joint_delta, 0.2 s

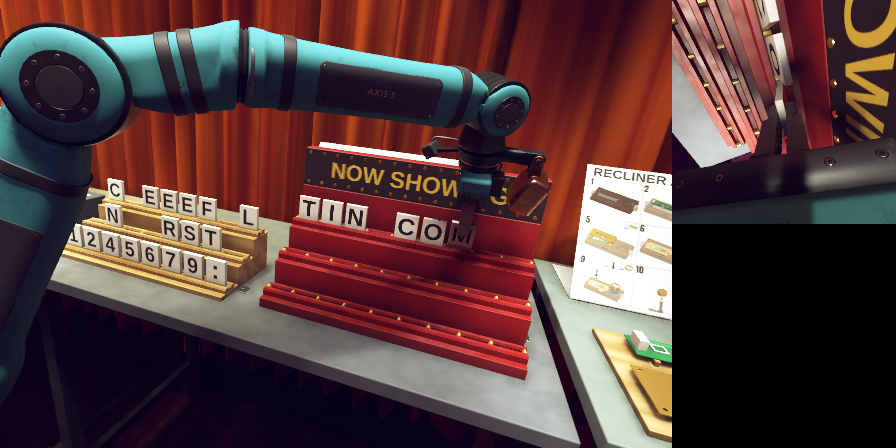R joints 67 19 73 13 80 34, 428 -741 192, 25 -5 -97, 94 -20 26, 7. Camera -261 -570 400, 94 9 -32, 12 -99 9

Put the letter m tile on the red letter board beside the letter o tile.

R500500504500496499493
